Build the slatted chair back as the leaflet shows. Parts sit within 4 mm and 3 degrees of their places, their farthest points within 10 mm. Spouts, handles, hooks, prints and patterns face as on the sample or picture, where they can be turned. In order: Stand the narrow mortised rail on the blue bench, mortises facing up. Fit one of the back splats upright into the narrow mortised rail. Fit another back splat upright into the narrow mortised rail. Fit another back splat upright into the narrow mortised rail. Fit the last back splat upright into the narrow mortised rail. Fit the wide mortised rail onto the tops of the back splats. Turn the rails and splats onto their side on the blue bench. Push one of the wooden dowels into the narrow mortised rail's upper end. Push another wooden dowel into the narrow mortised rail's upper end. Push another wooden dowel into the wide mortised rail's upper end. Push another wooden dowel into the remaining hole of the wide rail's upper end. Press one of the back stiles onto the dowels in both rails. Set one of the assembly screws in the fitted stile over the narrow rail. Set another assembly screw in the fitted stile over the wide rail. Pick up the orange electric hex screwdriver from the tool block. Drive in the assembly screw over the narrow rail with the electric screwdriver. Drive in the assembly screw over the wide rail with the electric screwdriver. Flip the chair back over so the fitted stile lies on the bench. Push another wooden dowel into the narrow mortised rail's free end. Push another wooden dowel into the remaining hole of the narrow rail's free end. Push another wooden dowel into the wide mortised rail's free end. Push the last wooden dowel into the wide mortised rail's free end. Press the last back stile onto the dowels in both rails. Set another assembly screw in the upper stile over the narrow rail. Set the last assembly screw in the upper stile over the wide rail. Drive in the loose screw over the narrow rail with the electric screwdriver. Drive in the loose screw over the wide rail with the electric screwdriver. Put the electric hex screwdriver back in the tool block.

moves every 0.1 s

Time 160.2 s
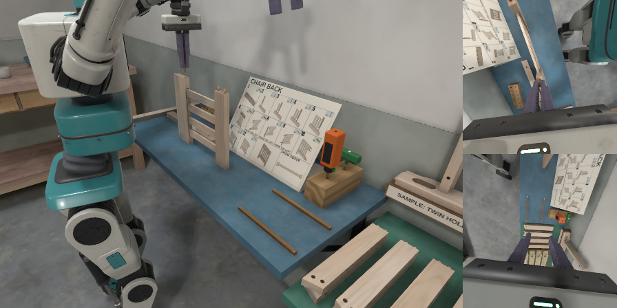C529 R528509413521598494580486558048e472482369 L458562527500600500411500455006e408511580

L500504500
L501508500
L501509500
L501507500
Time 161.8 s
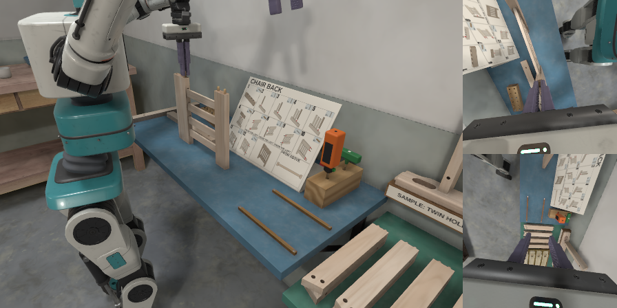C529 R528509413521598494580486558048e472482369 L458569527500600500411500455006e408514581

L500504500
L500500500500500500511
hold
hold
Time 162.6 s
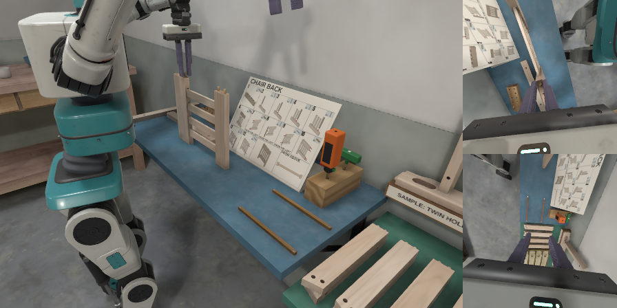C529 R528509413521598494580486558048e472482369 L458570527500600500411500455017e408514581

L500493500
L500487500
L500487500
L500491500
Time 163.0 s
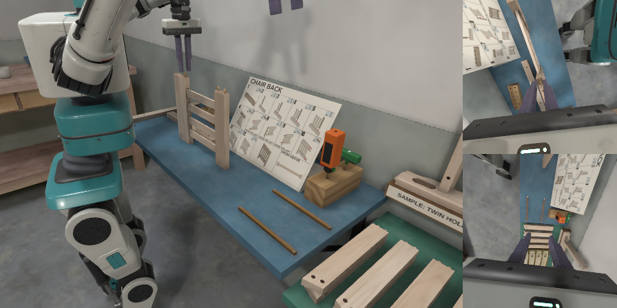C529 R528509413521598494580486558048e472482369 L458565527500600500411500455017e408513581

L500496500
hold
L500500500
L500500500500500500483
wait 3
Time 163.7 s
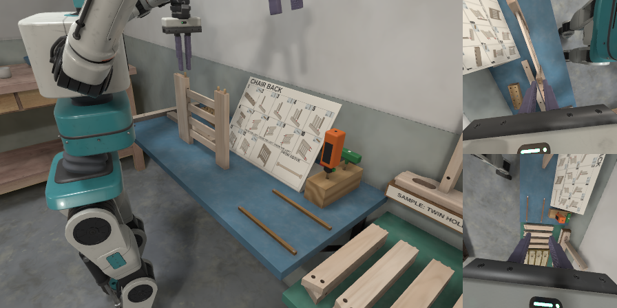C529 R528509413521598494580486558048e472482369 L458564527500600500411500455012e408512581

hold
hold
L500502500
L500506500
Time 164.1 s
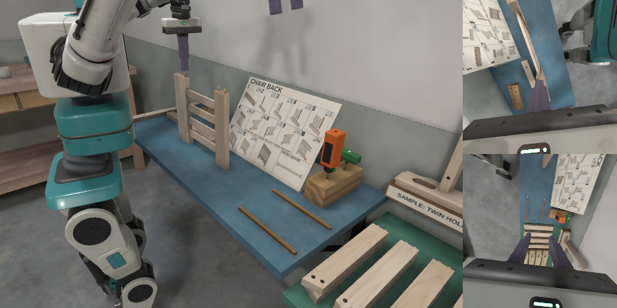C529 R528509413521598494580486558048e472482369 L458565527500600500411500455000e408512581

L500509500e498500501
L500510500
L500510500
L500513500
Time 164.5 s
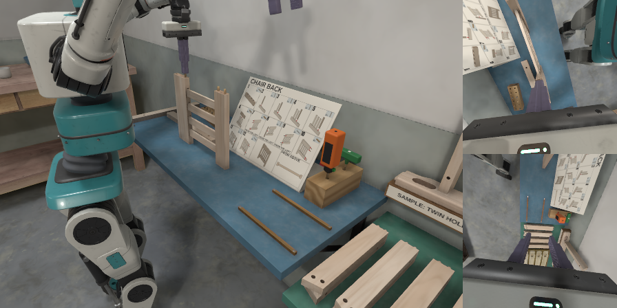C529 R528509413521598494580486558048e472482369 L458568527501600500411501455000e407513581

L500514500
L500516500
L500517501
hold
L499518501
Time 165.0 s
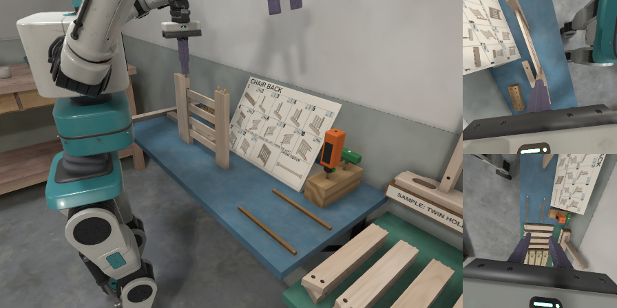C529 R528509413521598494580486558048e472482369 L458568526502600500411502455000e407513581

hold
hold
hold
hold
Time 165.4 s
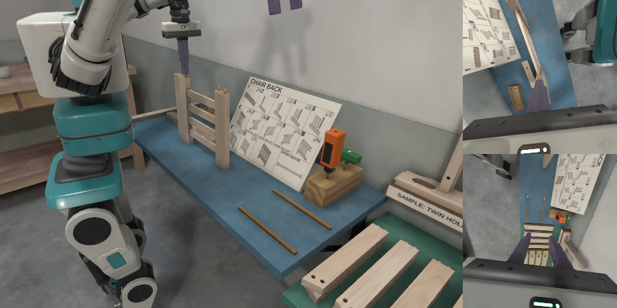C529 R528509413521598494580486558048e472482369 L459568526502600500411502455000e407513581

L500520501
hold
L499521501
L499522502
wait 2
L499507502
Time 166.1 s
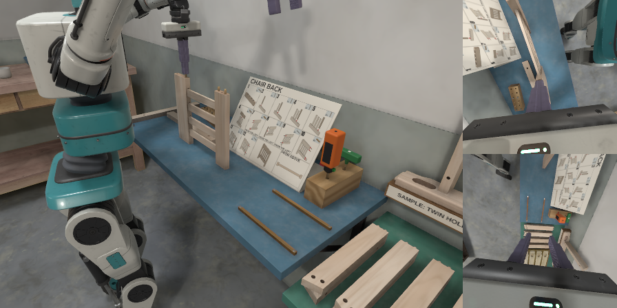C529 R528509413521598494580486558048e472482369 L458568526502600500411502455000e407513581

L500493505500500503520
L510485516
L517484528
L520501536
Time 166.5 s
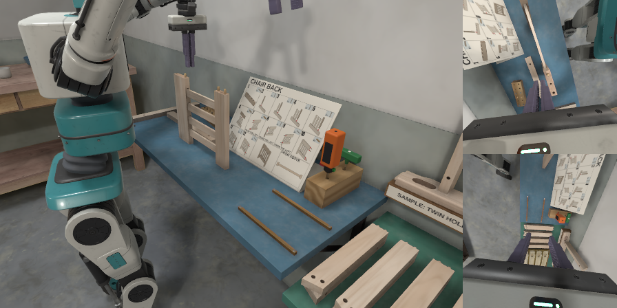C529 R528509413521598494580486558048e472482369 L462563533500600500411500455006e407513581

L522519538
L521530537e496515506
L520534534e496513505
L519535533
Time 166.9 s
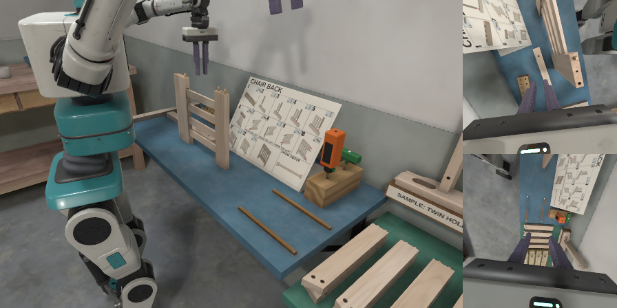C529 R528509413521598494580486558048e472482369 L472576551499600500411499455020e406519583

L520535533
L520536532
L519537531
L517539529
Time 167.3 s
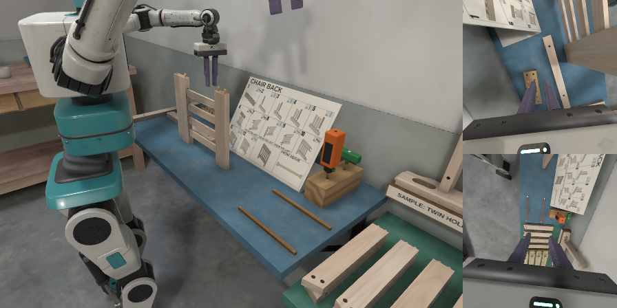C529 R528509413521598494580486558048e472482369 L480592566499600500411499455020e408526584

L516541527
L516543524
L514544521
L511542517
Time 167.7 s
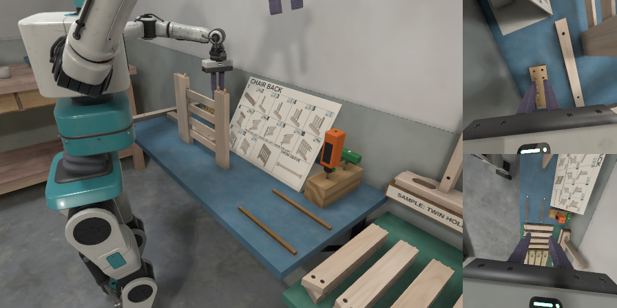C529 R528509413521598494580486558048e472482369 L486611576499600500411499455020e412534583

L509537513
L506529508
L503520503
L501510501e502501499
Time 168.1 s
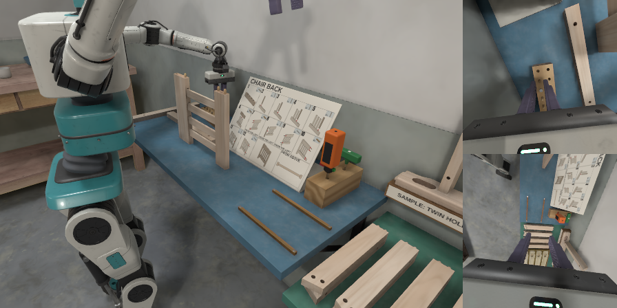C529 R528509413521598494580486558048e472482369 L488623579499600500411499455020e415540581

hold
L501500500
hold
hold
hold
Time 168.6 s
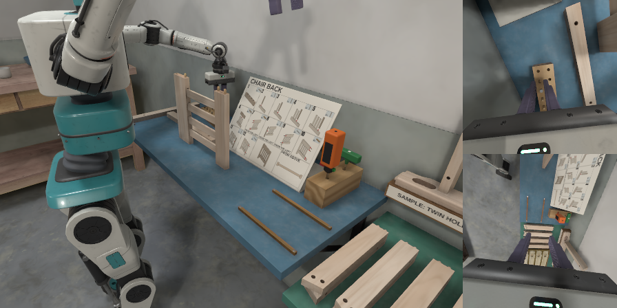C529 R529509413521598494580486558048e472482368 L488623579500600500411500455020e415539581

L500507500
L500514500
L501515500
L501512500
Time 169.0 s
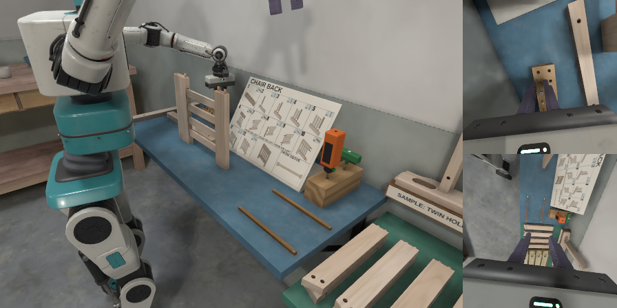C529 R528509413521598494580487558048e472482368 L489628579500600500411500455020e416541581

L500507499
hold
L500500500
L500500500499499499480
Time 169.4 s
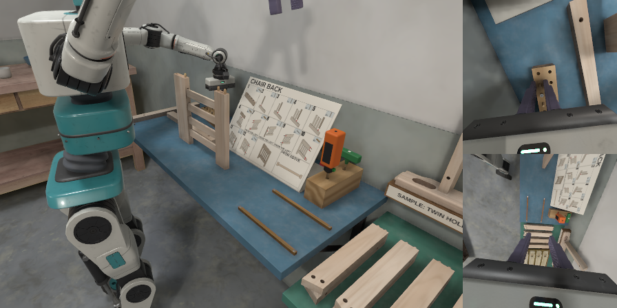C529 R528509413521598494580486558048e472482368 L489629579500600501411500455020e416542580

hold
L500500500500500500500
hold
hold
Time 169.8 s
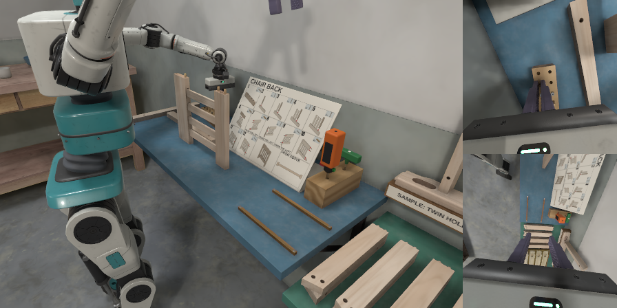C529 R528509413521598494580486558048e472482368 L489629579500600500411500454006e416542581

hold
hold
L500486500
L499473499
L495467496
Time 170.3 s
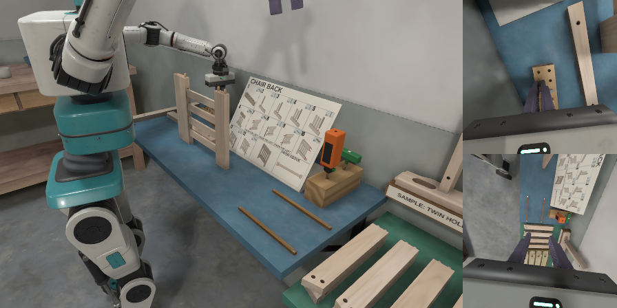C529 R529509413521598494580487558048e472482368 L489623579501600500411501454006e415540581

L490466492499499501500
L484464486499498502500
L478463480499498502500
L475462477
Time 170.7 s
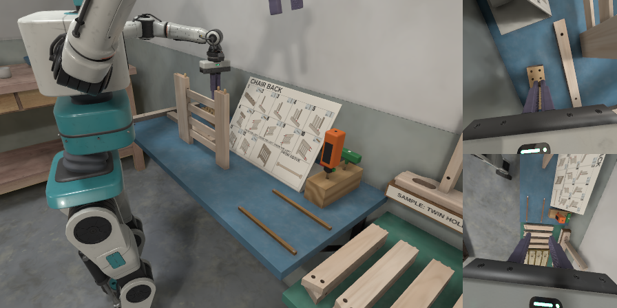C529 R529509413521598494580487558048e472482368 L482608573500600499412499452006e408533584

L475461477
L477461478499501501500e483483504
L477461477499502500500
L477460477500502500500
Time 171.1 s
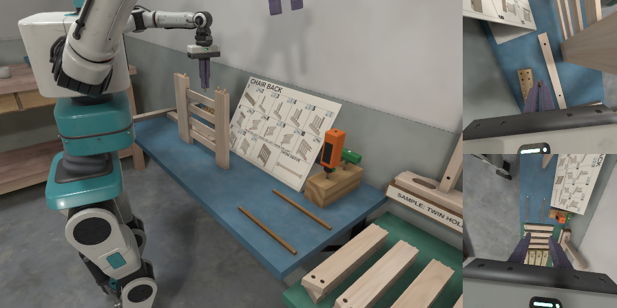C529 R529509413521598494580487558048e472482369 L472590563500600499412500453006e400526587

L478459478500502500500
L478460478500502500500
L477461477500502500500
L476463476500501500500
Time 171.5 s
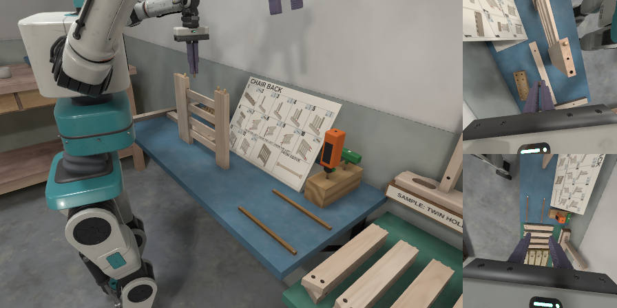C529 R528509413521598494580487558048e472482369 L462572553502600500410502456006e395521587

L474466474e494483497
L474474474500499501500
L476483476500498502500
L483496483
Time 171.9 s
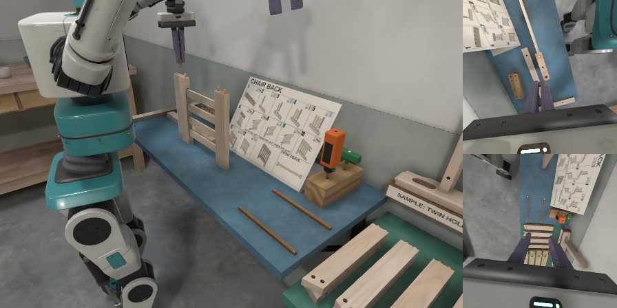C529 R528509413521598494580487558048e472482369 L451561542501600501411502455006e393515586

L491506490
L496507496
L499503499499500501500
hold
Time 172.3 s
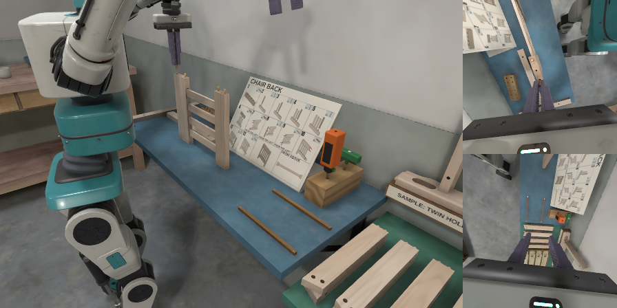C529 R528509413521598494580487558048e472482369 L448563540500600500411500454006e393515586

hold
hold
L500503500
L500506500
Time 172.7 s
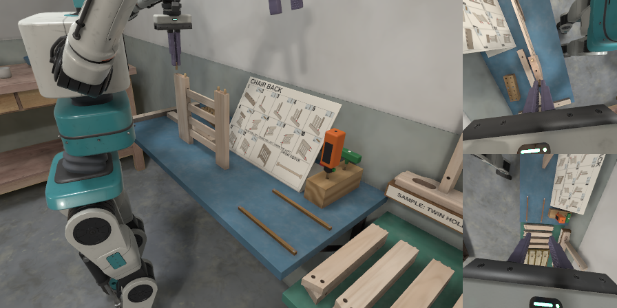C529 R528509413521598494580486558048e472482369 L448563540500600500411500454006e393516586

L500508500
L500508500
L501506500
L501505500
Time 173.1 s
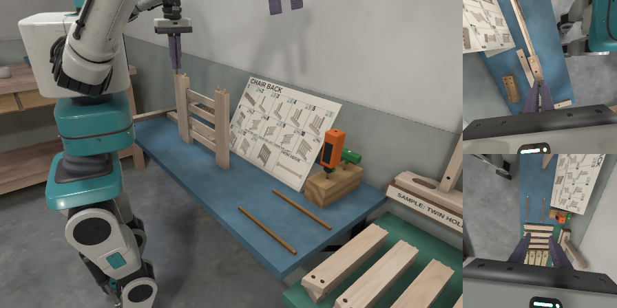C529 R528509413521598494580486558048e472482369 L448566540500600500411500454006e393517586

L500505500
L499506500
hold
hold
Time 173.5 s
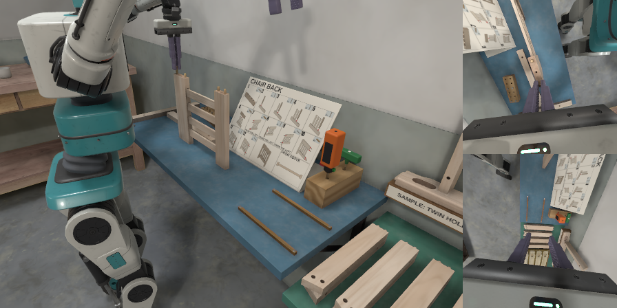C529 R528509413521598494580486558048e472482369 L448567540501600500411500454006e392517587

L500506501
hold
hold
L499501500
L499496500
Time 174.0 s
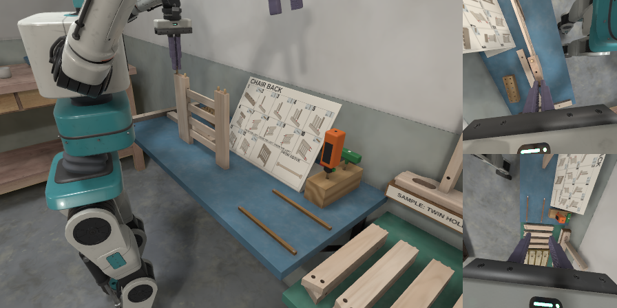C529 R528509413521598494580486558048e472482369 L448567540500600500411500454006e392517587

L500491501
L500489500
L500490500
L500493500
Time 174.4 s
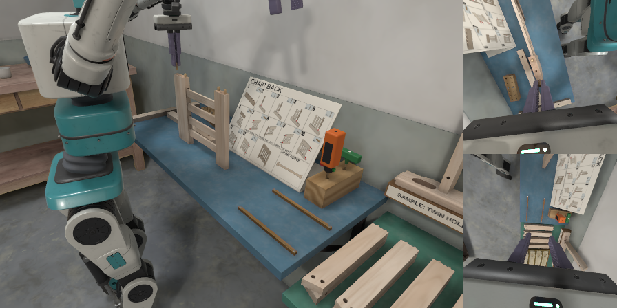C529 R528509413521598494580486558048e472482369 L448563540500600500411500454006e393516586

L500496500
hold
hold
hold
hold
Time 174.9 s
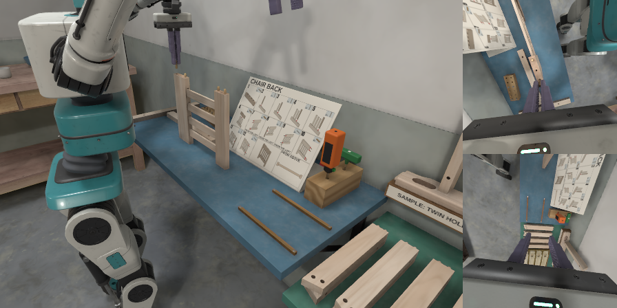C529 R528509413521598494580486558048e472482369 L448562540500600500411500454006e393516586

L501505500
L501510500
L500510500
L499508500
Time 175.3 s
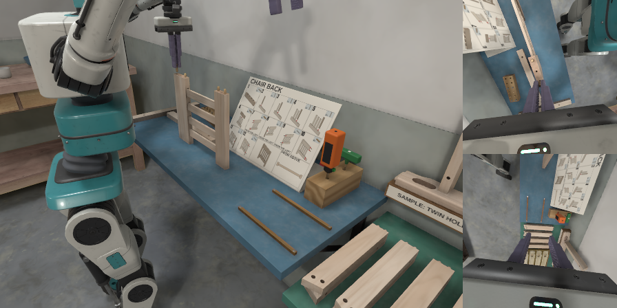C529 R528509413521598494580487558048e472482369 L448565540500600500411500455006e393517586

L500506500
L500505500
L500506500
L500506500
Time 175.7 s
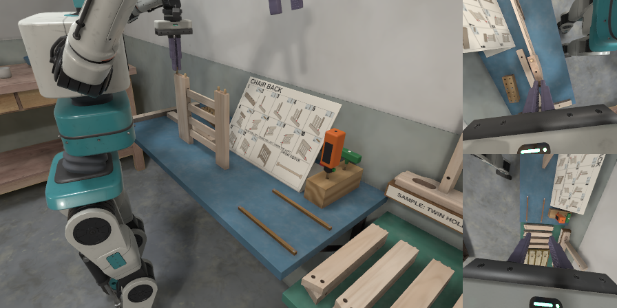C529 R528509413521598494580486558048e472482369 L448568540500600500411500454006e393518587

L500504500
Le498497500
hold
hold
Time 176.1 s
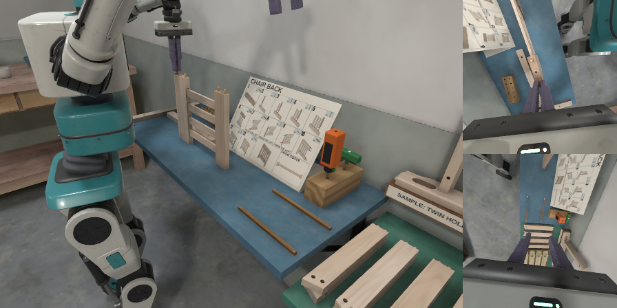C529 R528509413521598494580486558048e472482369 L448568540500600500411500454006e392517587

L500504500
L501506500
L501507500
L500507500
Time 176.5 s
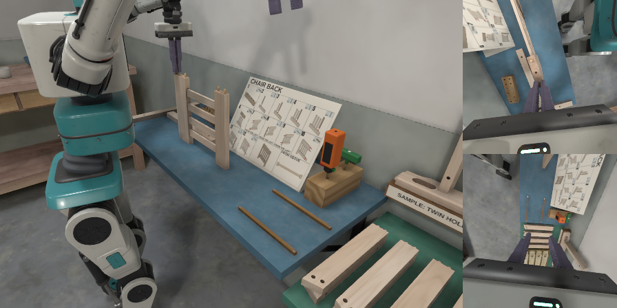C529 R528509413521598494580486558048e472482369 L448570540500600500411500454006e392518587

L500504500
L500500499500500500511
hold
hold
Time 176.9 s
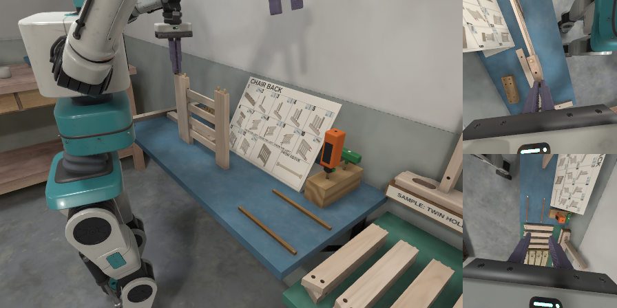C529 R529509413521598494580487558048e472482369 L448570540500600500411500454016e392518587

hold
L500498500
L501493501
L500487501
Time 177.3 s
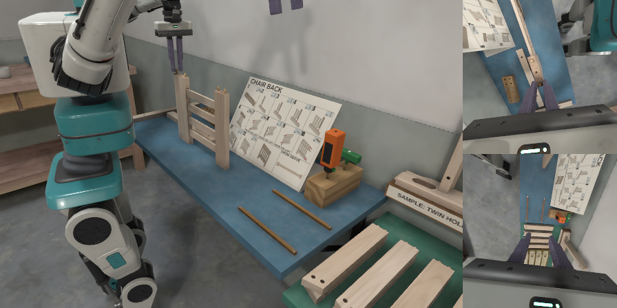C529 R528509413521598494580487558048e472482369 L448568540500600500411500454017e392518587

L500487500
L500491500
L500496500
hold
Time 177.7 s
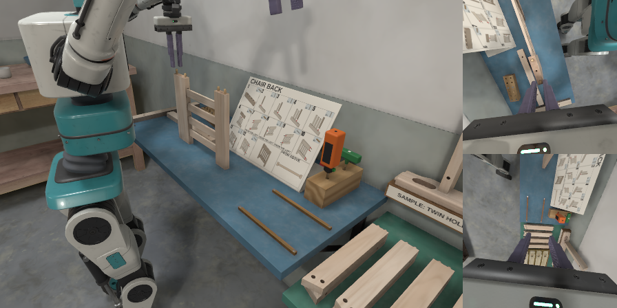C529 R528509413521598494580486558048e472482369 L448565540500600500411500454017e392516586

hold
L500500500500500500483
hold
hold
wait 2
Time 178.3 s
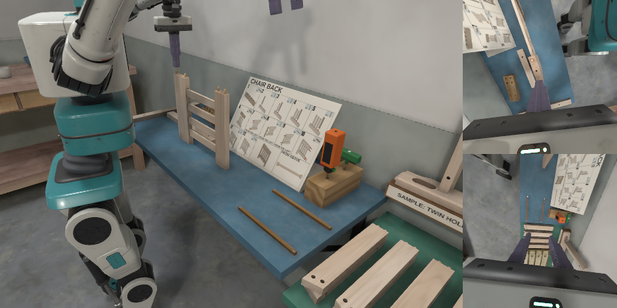C529 R528509413521598494580486558048e472482369 L448564540500600500411500454000e392516586

hold
L500502500
L500507500
L500510500
L500509500
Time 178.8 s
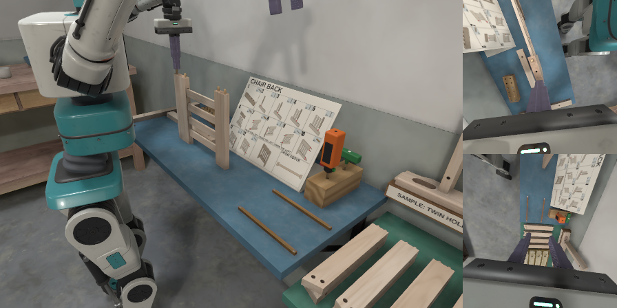C529 R528509413521598494580486558048e472482369 L448566540500600500411500454000e392517587

L500510500
L500514500
L500514500
L499516500
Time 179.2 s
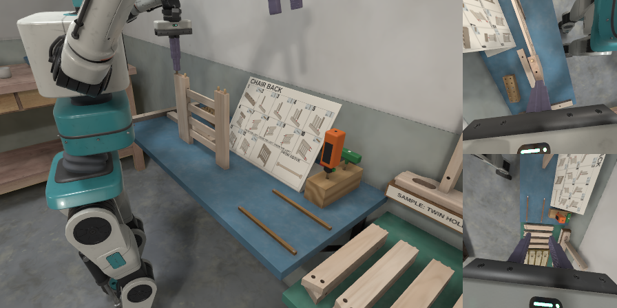C529 R528509413521598494580486558048e472482369 L448568540501600500411501454000e392518587

L499518500
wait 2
L499519501
L499520501
L499521501
L499522500
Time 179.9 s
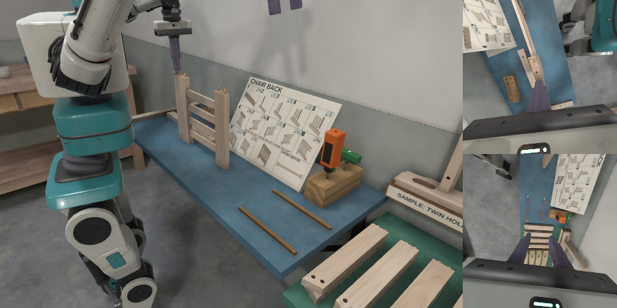C529 R528509412521598494580486558048e472482369 L448568540502600501411502454000e392518587

hold
hold
L499522501
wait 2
L498507501
L497493505499501502540
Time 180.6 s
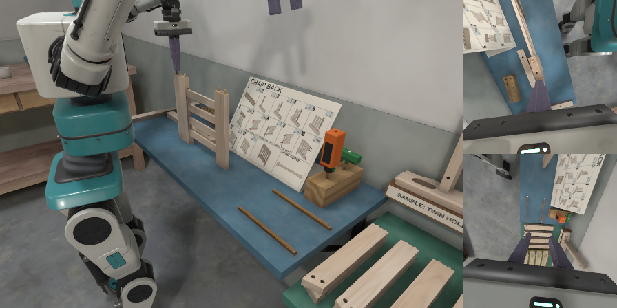C529 R528509413521598494580486558048e472482369 L448568539501600500411501454000e392518587

L495489520500507502540
L491492534500514502540e478504504
L491510540499516501540
L495526542498516501526
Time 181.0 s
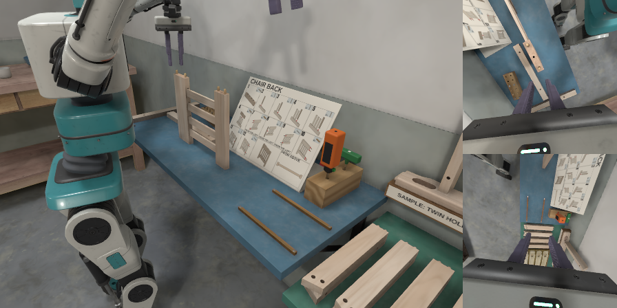C529 R528509413521598494580486558048e472482369 L446565550499600500406499467032e384521588

L498536540498516501500
L501538537498515500500
L503539534498516499500
L504541533498517498500
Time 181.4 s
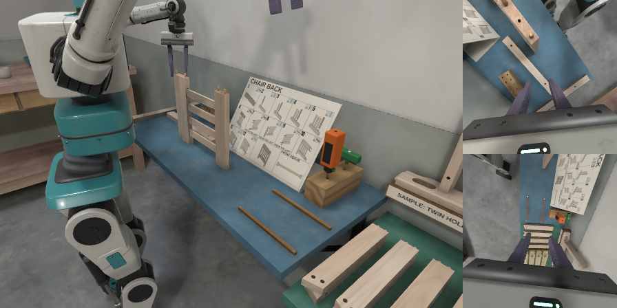C529 R528509413521598494580486558048e472482369 L445581567497600496401497490047e375529590

L505540532498517498500
L505538531498518498500
L504534528498518497500
L503530525498518497500
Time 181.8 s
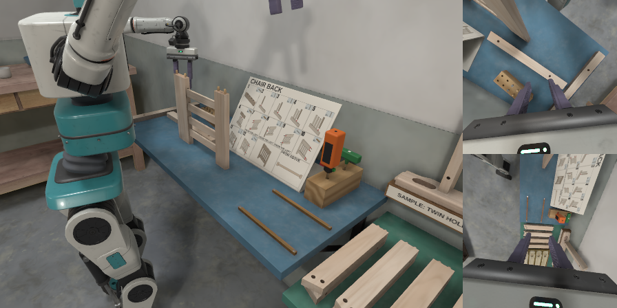C529 R529509413521598494580486558048e472482369 L447600583498600492402500520047e373534590

L500525523498519497500
L496522521499519497500
L491519520500518497500
L485518520501518497500
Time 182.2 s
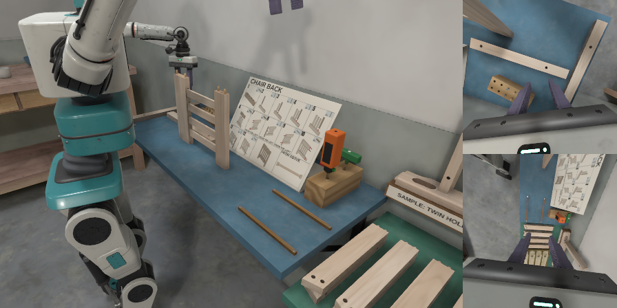C529 R529509413521598494580486558048e472482369 L446609591500600490410504544047e371536589

L477520520502518497500
L470522521503518498500
L464524521504517499500
L460525521504515499500
